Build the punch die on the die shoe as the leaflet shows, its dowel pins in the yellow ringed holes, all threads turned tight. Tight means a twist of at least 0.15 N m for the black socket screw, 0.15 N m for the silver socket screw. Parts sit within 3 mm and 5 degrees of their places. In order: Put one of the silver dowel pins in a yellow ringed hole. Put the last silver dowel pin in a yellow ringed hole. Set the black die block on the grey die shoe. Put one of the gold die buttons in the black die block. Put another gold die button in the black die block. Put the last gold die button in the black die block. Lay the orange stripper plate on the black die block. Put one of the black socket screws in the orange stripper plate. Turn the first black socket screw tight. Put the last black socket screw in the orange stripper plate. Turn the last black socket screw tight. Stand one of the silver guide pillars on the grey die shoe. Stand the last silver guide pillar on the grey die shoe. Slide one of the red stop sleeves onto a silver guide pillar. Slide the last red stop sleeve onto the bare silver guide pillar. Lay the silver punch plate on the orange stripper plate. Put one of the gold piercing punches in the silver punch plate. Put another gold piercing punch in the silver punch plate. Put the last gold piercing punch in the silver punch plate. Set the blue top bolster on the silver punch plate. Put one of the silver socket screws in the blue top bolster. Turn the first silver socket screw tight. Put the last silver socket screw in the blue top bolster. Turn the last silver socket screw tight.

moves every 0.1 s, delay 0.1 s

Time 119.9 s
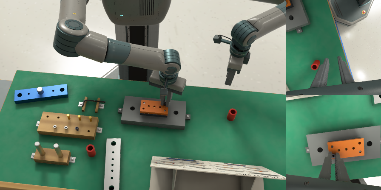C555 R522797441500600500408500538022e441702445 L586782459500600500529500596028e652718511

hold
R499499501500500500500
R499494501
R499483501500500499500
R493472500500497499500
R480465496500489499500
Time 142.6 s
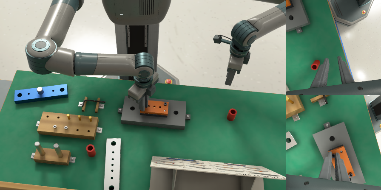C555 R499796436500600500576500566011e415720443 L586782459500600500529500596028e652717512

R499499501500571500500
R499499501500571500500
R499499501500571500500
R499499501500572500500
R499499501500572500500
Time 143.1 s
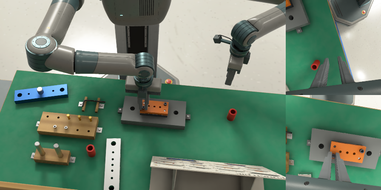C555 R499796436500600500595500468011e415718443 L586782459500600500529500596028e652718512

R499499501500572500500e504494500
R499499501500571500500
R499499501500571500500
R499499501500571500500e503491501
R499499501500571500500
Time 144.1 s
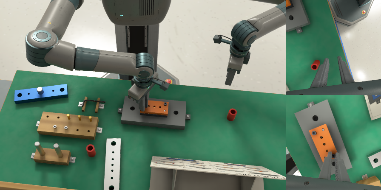C555 R499796436500600500425500434011e416712444 L586782459500600500529500596028e652718512

R499499501500571500500
R499499501500571500500
R499499501500572501500
R499499501500572501500
R499499501500572500500e506489502
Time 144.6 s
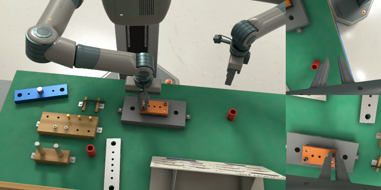C555 R499796436500600500409500542011e417707445 L586782459500600500529500596028e652718511

R499499501500567500500
R499499501500548500500
hold
R499499501500509500500
hold
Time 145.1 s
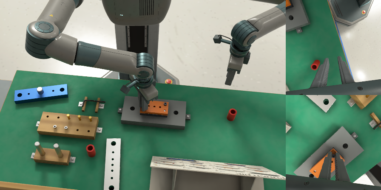C555 R499796436500600500451500587011e418704445 L586782459500600500529500596028e652718512

hold
hold
R499499501500477500510
R499499501500453500509
R499499501500435500500e501512497
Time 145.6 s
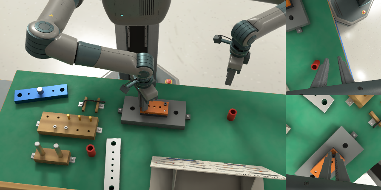C555 R499796436500600500441500581020e418705445 L586782459500600500529500596028e652718512

R499499501500430500500
R499500501500429500500
R500499501500429500500
R499499500499429500500e499511498
R499499501500429499500
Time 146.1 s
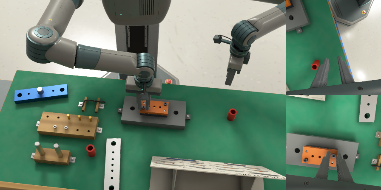C555 R500796436499600500402499482020e417710444 L586782459500600500529500596028e652718512

R499499501500428499500
R499499501500428500500e498508499
R499499501500428500500
R499500501500429500500
R499499501500429500500
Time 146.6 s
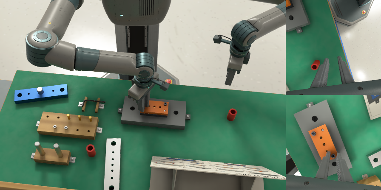C555 R499796436500600500457500410020e416713444 L586782459500600500529500596028e652718512

R499500501500429500500
R499499501500429500500e499506499
R499499501500429500500
R499499501500428500500
R499499501500428500500
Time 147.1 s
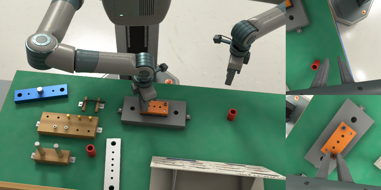C555 R499796436500600500556500417020e415717443 L586782459500600500529500596028e652718512

R499499501500428500500
R499499501500429500500e501507499
R499500502500429500500
R500499501500429500500
R499499501500429500500e502506499
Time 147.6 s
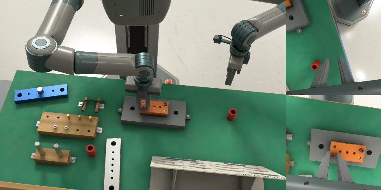C555 R499796436500600500598500518020e415720443 L586782459500600500529500596028e652718512

R499499501500429500500
R499500501500428500500
R499500501500432500500
R499499501500452500500
R499499501500478500481
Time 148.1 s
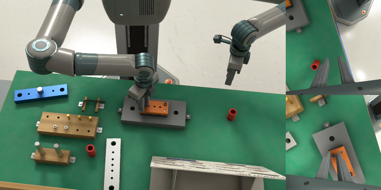C555 R499796436500600501540500592020e415722443 L586782459500600500529500596028e652717512

R499499501500514500500e502497500
R499499501499544500500
R499499501499563500500
R499499501500569500500
R499499501500571500500e503495500
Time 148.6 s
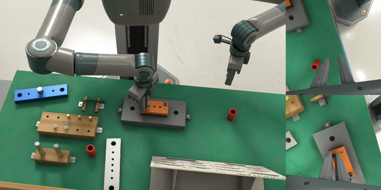C555 R499796436500600500582500557011e415721443 L586782459500600500529500596028e652717512

R499499501500571500500
R499499501500572500500
R499499501500571500500e501493501
R500499501500571500500
R500499501500571500500
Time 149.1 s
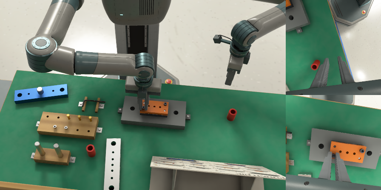C555 R499796436500600500591500458011e415718443 L586782459500600500529500596028e652718512

R500499501500572500500
R500499501500572500500
R500499501499571500500
R500499501499571500500e501491501
R500499501499571500500
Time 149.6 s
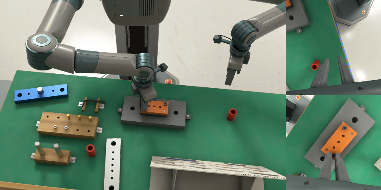C555 R499796436499600500520500402011e416715444 L585782459500600500529500596028e652718512

R500499501499572499500
R500499501499572499500
R500499501499571499500
R500499501500571500500e502491501
R500499501500571500500
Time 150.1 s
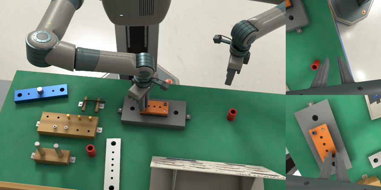C555 R499796436500600500425500434011e416712444 L586782459500600500529500596028e652718512

R500499501500572500500
R500499500499572500500
R500499500499572500500
R499499500499571500500
R499499500500571500500e504488502
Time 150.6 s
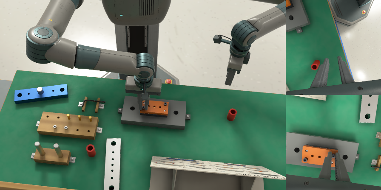C555 R499796436500600500409500541011e418708445 L586782459500600500529500596028e652718512

R499499501500564500500
R499499501500525500500
R499499501500480500510
R499499501500446500508
R499499501500433500500
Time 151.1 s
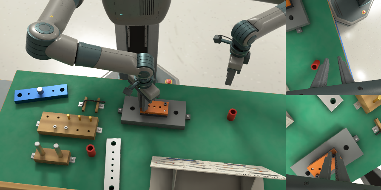C555 R500796436500600500420500560019e418706445 L586782459500600500529500596028e652718512

R499499501500430500500
R499499500500429500500e499510498
R499499501500428500500
R499500501500428499500
R499499501500429499500
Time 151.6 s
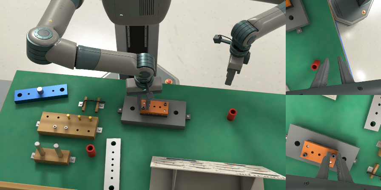C555 R500796436499600500404499472019e417711444 L586782459500600500529500596028e652718512

R498499501500429499500
R499499501500429500500e499507499
R499500501500428500500
R500499501500428500500
R500499501500429500500
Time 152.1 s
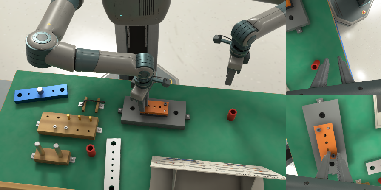C555 R499796436500600500487500401019e416715444 L586782459500600500529500596028e652718512

R499499501500429500500
R498500501500429500500e499507499
R499500501500428500500
R499499501500428499500
R500499501500429500500
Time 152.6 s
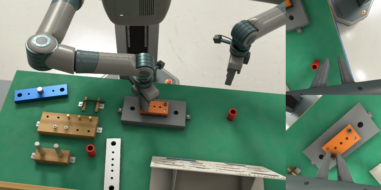C555 R499796436500600500572500431019e415718443 L586782459500600500529500596028e652718512

R499499501500429500500
R499499501500429500500e502506499
R499499501500428500500
R499499501500428500500
R499499501500429500500
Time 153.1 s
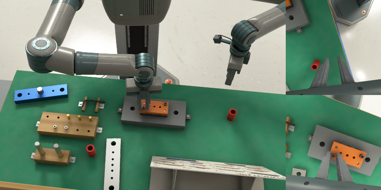C555 R499796436500600500596500528019e415720443 L586782459500600500529500596028e652717512

R499499501500429500500e500503500
R499499501500433500500
R499499501500452500500
R499499501500474500500
hold
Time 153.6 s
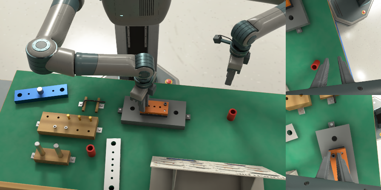C555 R499796436500600501535500594019e415721443 L586782459500600500529500596028e652718512

hold
hold
hold
R499499501500523500482
R499499501500547500500
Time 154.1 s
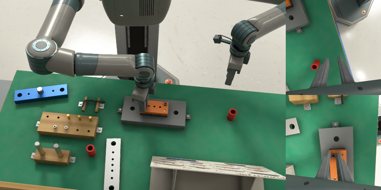C555 R499796436500600501544500590011e415722443 L586782459500600500529500596028e652718512

R499499501499565500500
R499499502499570500500
R499499502500571500500e502495500
R499499502500571500500
R499499502500571500500
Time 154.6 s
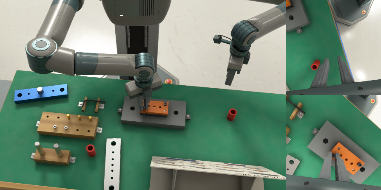C555 R499796436500600500598500519011e415720443 L586782459500600500529500596028e652718512

R499499502500571500500
R499499502500571499500e502493501
R500499502500572499500
R500499502500572499500
R500499502500572500500
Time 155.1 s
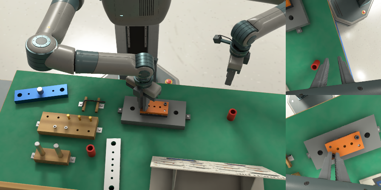C555 R499796436500600500558500418011e415717443 L586782459500600500529500596028e652718512

R500499502500571500500
R500499501500571500500
R500499501500571499500e503494500
R500499501500571499500
R500499501499572499500
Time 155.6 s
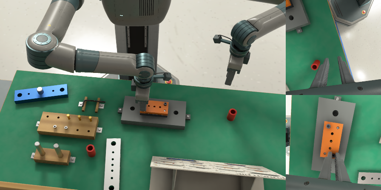C555 R499797436500600500459500409011e416714444 L586782459500600500529500596028e652718512

R500499501499572500500
R500499501500572500500e503493501
R500499501500571500500
R500499501500571500500
R500499501499571500500
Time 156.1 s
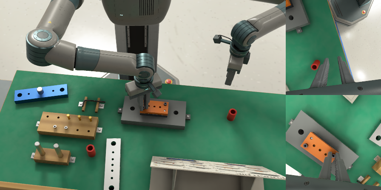C555 R499797436500600501402500480011e417711444 L586782459500600500529500596028e652718512

R499499501499572500500e503488502
R499499501499572500500
R499499501500572500500
R499499501500483500500
hold
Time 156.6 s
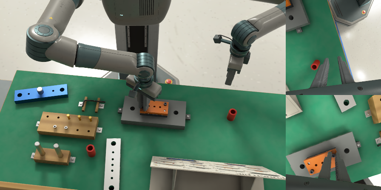C555 R499797437500600500421500561012e418707445 L586782459500600500529500596028e652718512

hold
hold
hold
R499499501500498500512
hold
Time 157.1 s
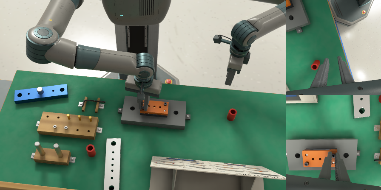C555 R499797437500600500404500527022e417709444 L586782459500600500529500596028e652718512

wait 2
R499496501
R499486501
R496473499
R489460495
R479454489500500500513
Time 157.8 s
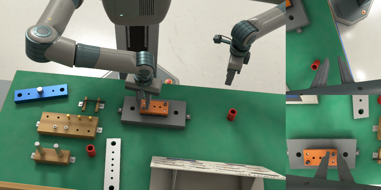C555 R498790436500600500404500527023e415705446 L586782459500600500529500596028e652718512

R467457482
R458463476
R452470472
R449475470500499500500
R447480470e463496514
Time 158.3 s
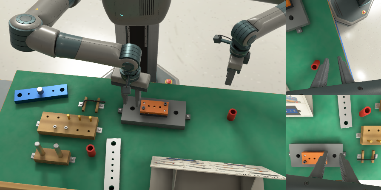C555 R484775427500600500404500527036e401699451 L585782459500600500529500596028e652718512

R446483470
R445485469
R445488469
R445490468
R445493468499499500500
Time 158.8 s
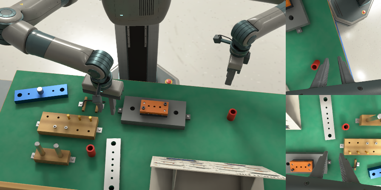C555 R461769414500600501403500526036e386700457 L586782459500600500529500596028e652718512

R444494468
R444496468
R444498468
R444501468
R445506468e490507504
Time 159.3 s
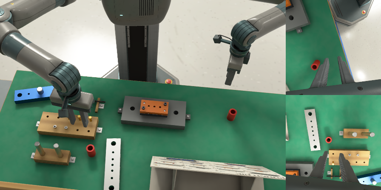C555 R438767400501600500403501525036e377703461 L586782459500600500529500596028e652718512

R449511471e493510501
R460517478
R473518486499499501500
R486512493
hold
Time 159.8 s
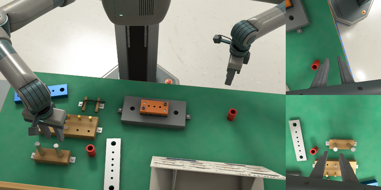C555 R421773390501600500403500525036e374708462 L585782459500600500529500596028e652718512

R498500500
hold
hold
R500516501500504500500
R500532502501506500500
R500540502501506500500
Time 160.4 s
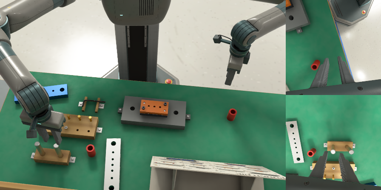C555 R420776389500600500403500526036e374710461 L585782459500600500529500596028e652718512

R500535501
R500529501
R500525502
R499517502
R499509501
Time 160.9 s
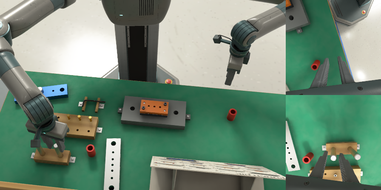C555 R420790389500600501405500530036e373716460 L585782459500600500529500596028e652718512

hold
R500500501499500500464
hold
hold
hold
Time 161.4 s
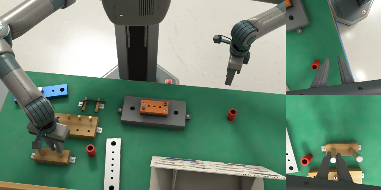C555 R420792389500600500405500530018e373717460 L585782459500600500529500596028e652718512

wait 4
R499498501
hold
hold
R500487501
R500475501
R500462501
R502456502e506477501
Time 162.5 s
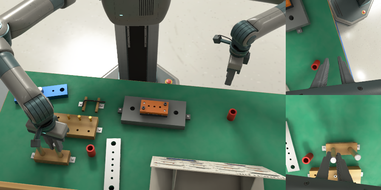C555 R420786389500600500405500530018e373714461 L585782459500600500529500596028e652718512

R512453506
R524455512
R539463518
R550472522
R557480525
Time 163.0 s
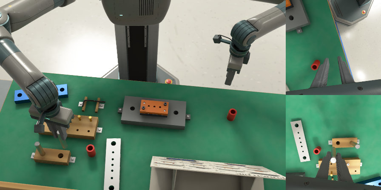C555 R433769395499600499405500530018e377704460 L585782459500600500529500596028e652718512

R560485527501500499500
R560488527
R560490527
R560491527e534488488
R560493527
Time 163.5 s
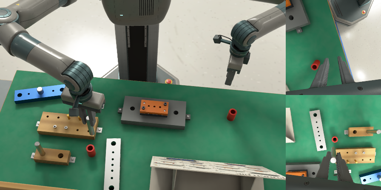C555 R459764405500600500405500530018e389699456 L585782459500600500529500596028e652718512

R560494527
R560495527
R561496527
R560497527
R560499527
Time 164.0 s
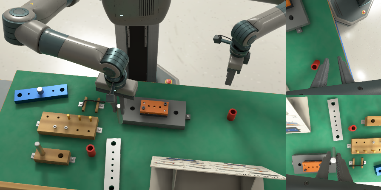C555 R483763415500600500405500530018e405695451 L586782459500600500529500596028e652718512

R560499528
R560500528
R560501527
R560504527e554496497
R559506526e555499498
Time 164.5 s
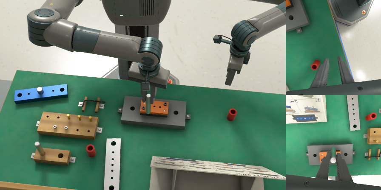C555 R509764426500600501405500530018e427693448 L586782459500600500529500596028e652718512

R559509527500499500500e556502500
R556514526
R546527521
R532539515
R517541509
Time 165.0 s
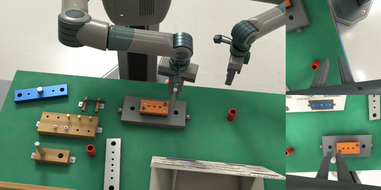C555 R532775435499600501404499529018e447696448 L586782459500600500529500596028e652718511

R506535505
R501520502
R499509502
hold
hold
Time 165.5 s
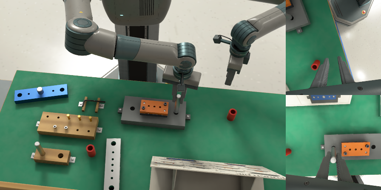C555 R533783436500600501404500529018e449702446 L586782459500600500529500596028e652718511

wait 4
R498498501
hold
hold
R499499501
R498502501
R498504500
